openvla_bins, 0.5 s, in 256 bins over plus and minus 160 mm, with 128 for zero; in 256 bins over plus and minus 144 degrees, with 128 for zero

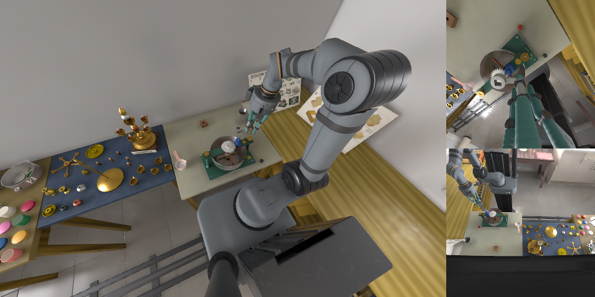R 129 -92 690, -14 52 85, 91 -28 32, 23. Base. Head -22 58. Camera 822, 0 -53 -85

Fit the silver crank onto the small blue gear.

130 136 132 129 129 128 29 128 128 128 128 128
